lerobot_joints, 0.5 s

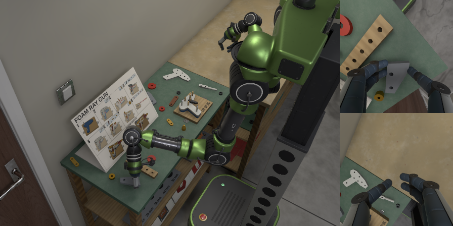R joints 48 0 124 46 -99 111, 422 -459 179, 23 -11 -97, -80 -58 -13, 17, tips 0 -18 145, 12 16 146, -12 16 147. L joints 26 1 100 -39 -108 -87, 389 442 33, 1 -2 -100, -64 77 -2, 40, tips 0 31 145, 12 -25 147, -12 -26 147. Torso joints 708. Base. Camera -117 1025 1281, 35 -59 -73, -84 -54 3
{"right_j1.pos": 47.9, "right_j2.pos": 0.3, "right_j3.pos": 123.8, "right_j4.pos": 46.2, "right_j5.pos": -99.3, "right_j6.pos": 110.5, "right_grip.pos": 13, "right_thumb_x.pos": 0.0, "right_thumb_y.pos": -17.6, "right_thumb_z.pos": 145.3, "right_index_x.pos": 11.5, "right_index_y.pos": 15.8, "right_index_z.pos": 146.2, "right_middle_x.pos": -11.5, "right_middle_y.pos": 16.4, "right_middle_z.pos": 146.8, "left_j1.pos": 26.1, "left_j2.pos": 1.3, "left_j3.pos": 100.3, "left_j4.pos": -39.5, "left_j5.pos": -107.6, "left_j6.pos": -86.7, "left_grip.pos": 32, "left_thumb_x.pos": 0.0, "left_thumb_y.pos": 31.2, "left_thumb_z.pos": 144.7, "left_index_x.pos": 11.5, "left_index_y.pos": -25.5, "left_index_z.pos": 146.5, "left_middle_x.pos": -11.5, "left_middle_y.pos": -25.9, "left_middle_z.pos": 146.6, "t1.pos": 708.4, "forward.pos": 0.0, "left.pos": 0.0, "turn_left.pos": 0.0}

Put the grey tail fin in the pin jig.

{"right_j1.pos": 47.9, "right_j2.pos": 0.3, "right_j3.pos": 123.7, "right_j4.pos": 46.2, "right_j5.pos": -99.2, "right_j6.pos": 110.5, "right_grip.pos": 13, "right_thumb_x.pos": 0.0, "right_thumb_y.pos": -17.4, "right_thumb_z.pos": 145.2, "right_index_x.pos": 11.5, "right_index_y.pos": 15.3, "right_index_z.pos": 146.9, "right_middle_x.pos": -11.5, "right_middle_y.pos": 16.3, "right_middle_z.pos": 146.9, "left_j1.pos": 25.2, "left_j2.pos": 0.8, "left_j3.pos": 102.3, "left_j4.pos": -39.8, "left_j5.pos": -108.1, "left_j6.pos": -88.6, "left_grip.pos": 20, "left_thumb_x.pos": 0.0, "left_thumb_y.pos": 18.3, "left_thumb_z.pos": 141.5, "left_index_x.pos": 11.5, "left_index_y.pos": -14.6, "left_index_z.pos": 143.5, "left_middle_x.pos": -11.5, "left_middle_y.pos": -15.0, "left_middle_z.pos": 143.8, "t1.pos": 708.4, "forward.pos": -0.1, "left.pos": -0.1, "turn_left.pos": 0.0}
